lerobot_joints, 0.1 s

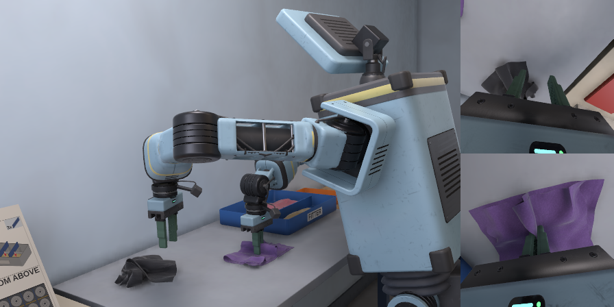R joints 91 3 -105 85 -100 74 -95, 399 48 14, -1 -1 -100, -1 100 -1, 3. L joints 122 62 -123 101 -84 72 -127, 455 383 134, 1 0 -100, -29 96 -1, 45. Torso joints 496. Base. Camera -459 1270 534, 61 -78 -14, -79 -61 -5
{"right_j1.pos": 91.2, "right_j2.pos": 3.0, "right_j3.pos": -105.0, "right_j4.pos": 85.3, "right_j5.pos": -100.3, "right_j6.pos": 74.3, "right_j7.pos": -95.0, "right_grip.pos": 3, "left_j1.pos": 121.6, "left_j2.pos": 61.8, "left_j3.pos": -122.6, "left_j4.pos": 101.5, "left_j5.pos": -84.5, "left_j6.pos": 72.2, "left_j7.pos": -126.9, "left_grip.pos": 41, "t1.pos": 495.7, "forward.pos": 0.0, "left.pos": 0.0, "turn_left.pos": 0.0}

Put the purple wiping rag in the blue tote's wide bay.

{"right_j1.pos": 91.1, "right_j2.pos": 3.0, "right_j3.pos": -105.2, "right_j4.pos": 85.1, "right_j5.pos": -100.4, "right_j6.pos": 74.2, "right_j7.pos": -95.1, "right_grip.pos": 0, "left_j1.pos": 121.6, "left_j2.pos": 61.8, "left_j3.pos": -122.6, "left_j4.pos": 101.4, "left_j5.pos": -84.5, "left_j6.pos": 72.2, "left_j7.pos": -126.9, "left_grip.pos": 41, "t1.pos": 495.5, "forward.pos": 0.0, "left.pos": -0.1, "turn_left.pos": 0.0}
